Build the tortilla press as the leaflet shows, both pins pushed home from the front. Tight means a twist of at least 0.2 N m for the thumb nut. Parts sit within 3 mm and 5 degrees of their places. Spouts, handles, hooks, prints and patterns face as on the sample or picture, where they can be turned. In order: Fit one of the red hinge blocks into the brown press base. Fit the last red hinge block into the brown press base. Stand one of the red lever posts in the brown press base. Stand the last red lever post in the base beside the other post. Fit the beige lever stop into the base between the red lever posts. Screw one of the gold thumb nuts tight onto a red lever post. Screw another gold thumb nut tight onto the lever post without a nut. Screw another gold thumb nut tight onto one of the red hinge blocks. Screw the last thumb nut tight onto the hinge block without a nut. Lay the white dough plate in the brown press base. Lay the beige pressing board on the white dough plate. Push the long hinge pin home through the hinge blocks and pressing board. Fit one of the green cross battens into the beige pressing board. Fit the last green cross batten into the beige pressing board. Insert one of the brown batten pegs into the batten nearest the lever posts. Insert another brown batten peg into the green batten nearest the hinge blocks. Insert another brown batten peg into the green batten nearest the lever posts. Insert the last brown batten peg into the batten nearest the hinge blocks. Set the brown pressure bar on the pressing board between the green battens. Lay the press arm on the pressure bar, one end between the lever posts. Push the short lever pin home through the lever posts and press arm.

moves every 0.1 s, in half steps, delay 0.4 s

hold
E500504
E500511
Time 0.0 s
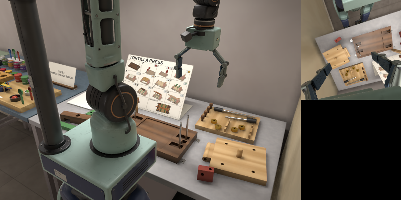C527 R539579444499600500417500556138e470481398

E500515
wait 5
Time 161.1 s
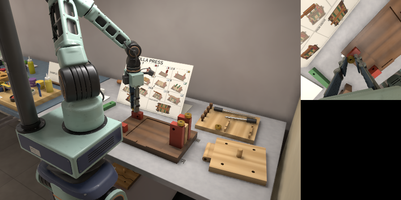C527 R480638510499600500543500410027e418510488

R502500499500450500500
R499502498500412500500
R499500498500396500500
R499500498500394500500
R500500500500394500500
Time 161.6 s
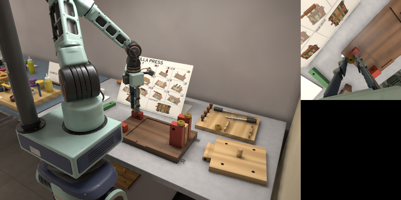C527 R480638510499600500558500419038e420508487

R500500500500394500500
R500498500500394500500
R500500500500396500500
R500500500500394500500
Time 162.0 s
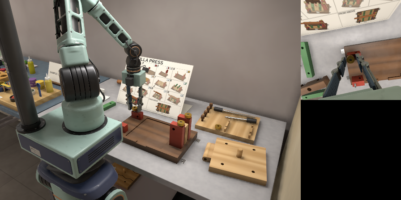C527 R480638509500600500599500484038e429502483

R500500500500394500500
R500500500500394500500
R500500500500396500500
R500500500498396501500
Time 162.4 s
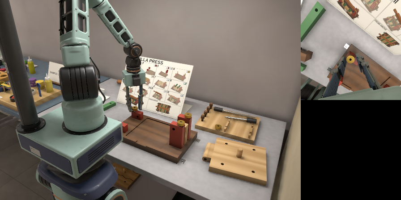C527 R480638509500600500586500552038e437498479

R500498500498396501500e526494488
R500500500500398500500
R498500501501394502500
R500500500501396502500
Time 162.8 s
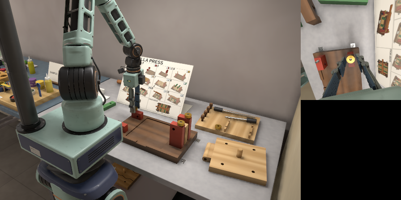C527 R480638509500600499511501599038e445496475

R500500500500396500500
R500500500500398500500
R500500500500396500500
R500500500500396500500
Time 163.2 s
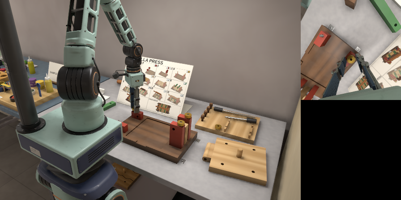C527 R480638510499600500437500577038e451494472

R500500500500394500500
R500500500500394500500
R500500500500394500500
R500500500500396500500e520500490
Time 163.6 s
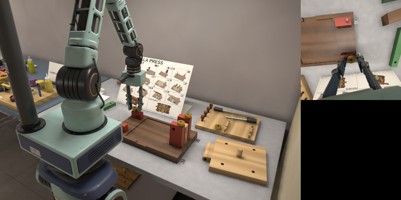C527 R480638509500600499400500509038e457494470

R500500500500398500500
R500500500500396500500
R500500500500402500500
R500500500500438500500
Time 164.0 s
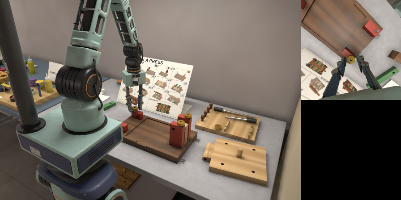C527 R480638510500600499424499435038e463494467

hold
hold
hold
R500500500500504500480
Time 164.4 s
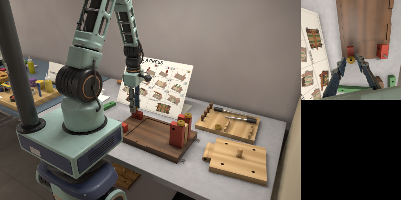C527 R480638510500600499478499402038e468494465

R500500500500514500500
R500500500500550500500
R500500500500586500500
R500500500500602500500
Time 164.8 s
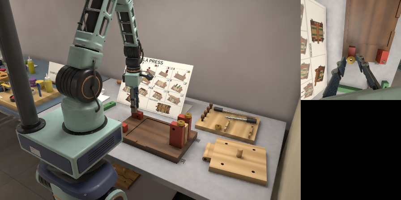C527 R480638510500600499481499402038e468494465

R500500500500604500500
R501500502500604500500
R501500502500604500500
R501500502500604500500
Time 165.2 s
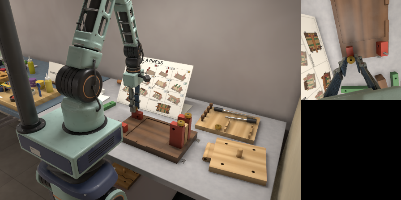C527 R480638509500600499432499427028e464494467

R501500502500602500500
R501500502500606500500e466502514
R503500501500604500500
R503500501500604500500
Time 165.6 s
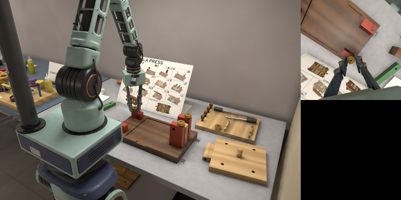C527 R480638509500600499401499487028e458494469

R503500501502606499500
R503500501500604500500
R503500501500604500500
R504500500499606498500
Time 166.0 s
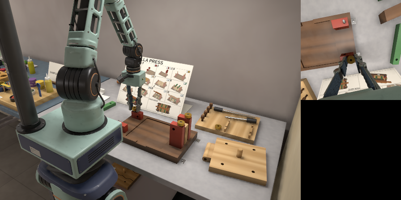C527 R479639509499600499422500562028e452494472

R504500500499604498500
R504500500501606497500
R504500500499604498500
R503500498499604498500
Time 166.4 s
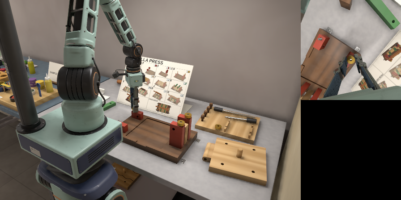C527 R479639510499600499490500599028e445496475

R503500498499604498500e456516521
R503500498499604498500
R503500498499604498500
R503500498499604498500
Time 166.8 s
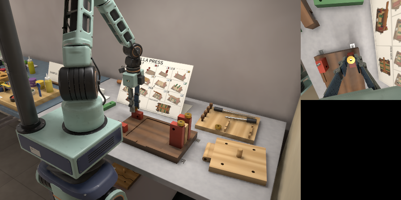C527 R479639510500600500572501570028e438498478

R502500496499604498500
R502500496499606498500
R502500496497598499500
R502500496498562501500
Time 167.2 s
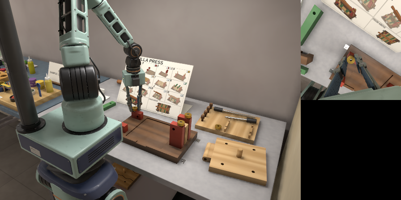C527 R480639510500600500600500498028e430502482

hold
R501500497499502498500
hold
hold
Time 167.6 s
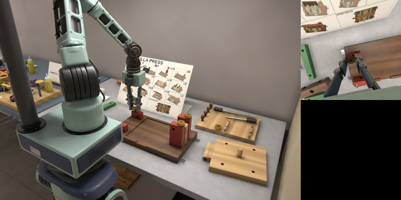C527 R480639510499600500578500437028e423506486

R501500497498496501510
R501500497498484501500
R502500499499448498500
R500500500499412498500
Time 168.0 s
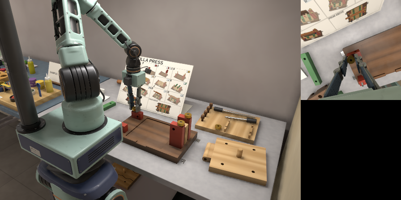C527 R480639510500600500577500436028e423506486

R499500498500394500500e534478483
R500500500501392502500
R500500500500394500500
R500500500500394500500
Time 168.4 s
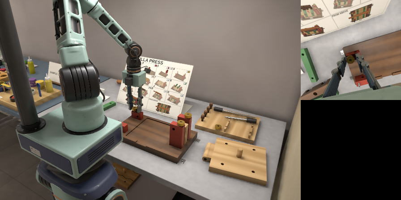C527 R480639509500600499595499468038e426504484

R498500501500392500500
R500500500500394500500
R500498500500394500500
R500498500500392500500
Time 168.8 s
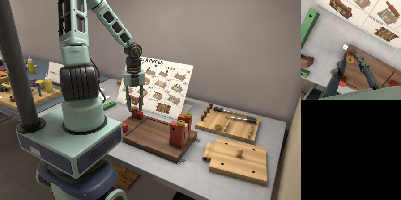C527 R480639509500600499592500539038e435499480

R499500498498392501500
R500500500498392501500
R500500500500394500500
R500500500500392500500
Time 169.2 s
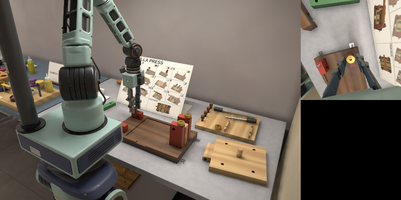C527 R480639510500600500534500594038e443496476

R500500500500394500500
R500500500500396500500
R499500498500394500500e524498489
R500500500500392500500
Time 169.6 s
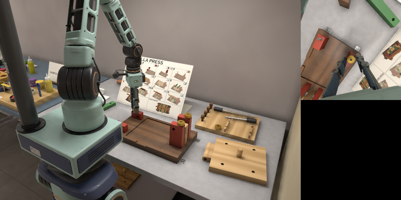C527 R480639509500600500445500584038e450494473

R500500500500392500500
R500500500498394501500
R500500500498394501500
R500500500500392500500
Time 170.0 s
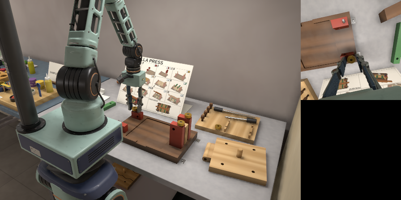C527 R480639509500600500401500517038e456494470

R500500500500396500500
R500500500500394500500
R500500500500392500500
R499500498501400502500
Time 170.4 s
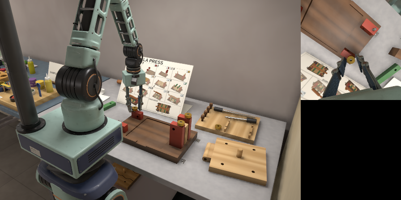C527 R480639509500600499415499448038e463494467

R499500498501438502500
R500500500500478500500
hold
hold
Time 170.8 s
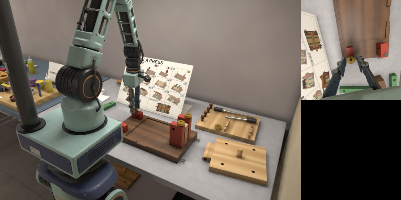C527 R480639509499600499487499401038e469494465

R500500500500506500481
R500500500500516500500
R500500500500550500500
R500500500500586500500e471498511
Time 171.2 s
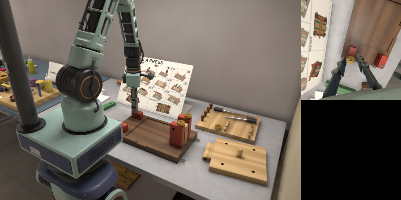C527 R480639509499600499497499400038e470494464

R501500497500600500500
R501500497500602500500
R501500497498606501500
R501500497498604501500
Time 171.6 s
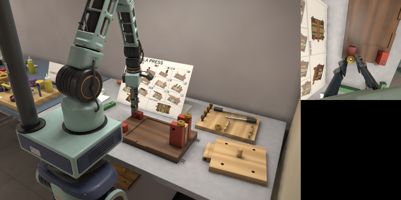C527 R480639510499600500461499408028e467494466

R501500497500604500500
R501500497498606501500
R501500497498606501500
R501500497500606500500
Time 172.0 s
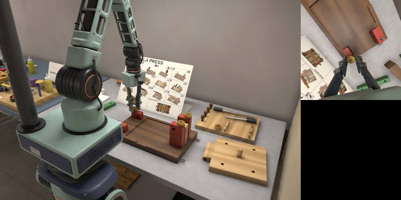C527 R480639510499600500408500462028e461494468

R501500497500604500500
R501500497498604501500
R501500497500602500500e468506516
R501500497500604500500
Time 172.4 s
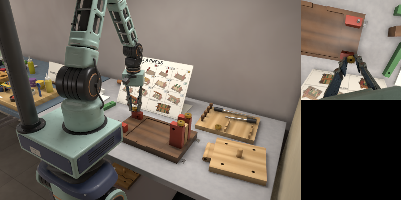C527 R480639510500600500405500531028e455494471

R501500497500604500500
R501500497500604500500
R501500497500606500500
R501500497500604500500
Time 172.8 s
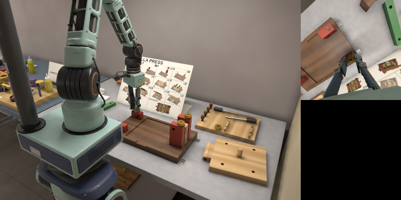C527 R480639510500600500464500593028e448495474

R501500497500604500500
R501500497500604500500
R501500497500606500500e458516520
R501500497500604500500
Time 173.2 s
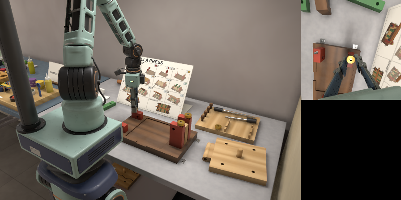C527 R480639510500600499541501591028e442497477

R501500497499604498500
R501500497499604498500
R501500497497604499500
R501500497497598499500
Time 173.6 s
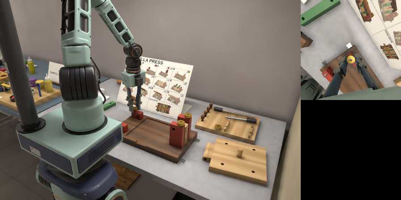C527 R480639510499600500594501535028e434500481

R501500497500558500500
R501500497500520500500
hold
hold
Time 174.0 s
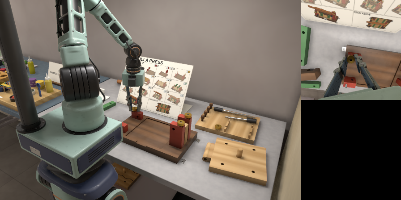C527 R480639510499600499591500459028e425505485

R501500497500494500510
R501500497500484500500
R501500497500448500500
R500500500500412500500
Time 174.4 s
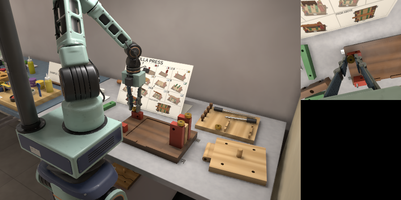C527 R480639510499600500587500450028e424505485

R500500500500396500500
R500500500500396500500
R500500500500396500500
R500500500500396500500
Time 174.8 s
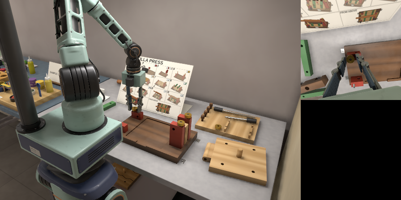C527 R480639509500600500597500476038e429502483

R500500500500396500500
R500500500500394500500
R500500500500394500500
R500500500500394500500
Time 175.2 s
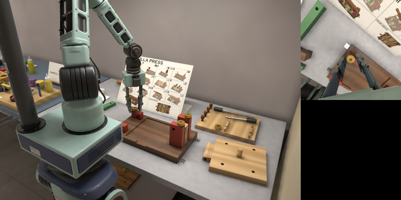C527 R480639509500600500585501553038e437498479

R501500502500396500500e526494488
R500500500500394500500
R500500500500396500500
R500498500500396500500
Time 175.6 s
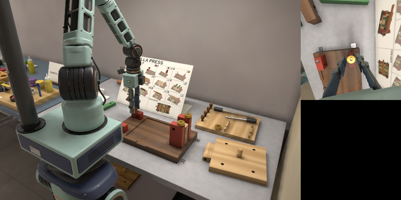C527 R480639509500600500521500598038e445496476

R500500500500396500500
R500500500500394500500
R500500500500396500500
R500500500500396500500
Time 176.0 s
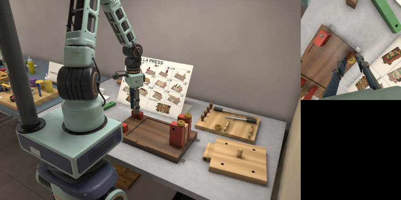C527 R480639509500600500444500583038e451494473

R500500500500396500500
R500500500500396500500
R500500500500396500500
R500500500500396500500
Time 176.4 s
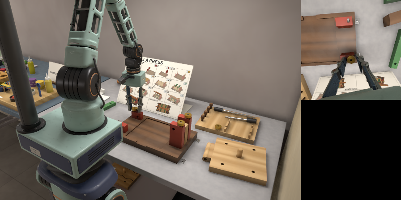C527 R480639509500600500401500517038e458494470

R500500500500396500500e521502492
R498500501500394500500
R498500501500396500500
R500500500500402500500
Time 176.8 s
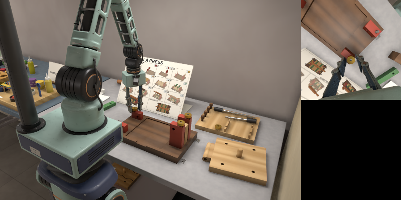C527 R480639509500600500419500441038e464494467

R502500499500442500500
R500500500500480500500
hold
hold
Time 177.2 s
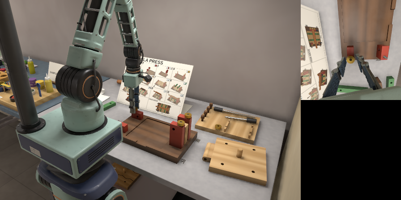C527 R480639509499600499486499401038e469494465

R500500500500504500481
R500500500500514500500
R500500500500550500500
R501500497498584501500
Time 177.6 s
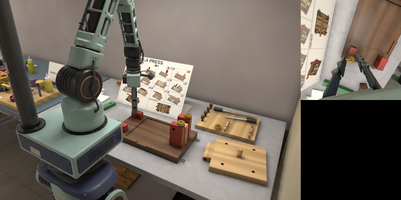C527 R480639509500600499503499400038e470494465

R501500497498602501500
R501500497500604500500
R501500497498604501500
R501500497498602501500
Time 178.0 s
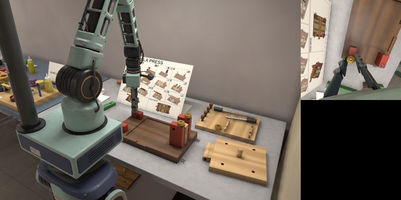C527 R480639509499600500477499403028e467494466

R501500497498602501500
R501500497498604501500
R501500497498604501500
R501500497498604501500
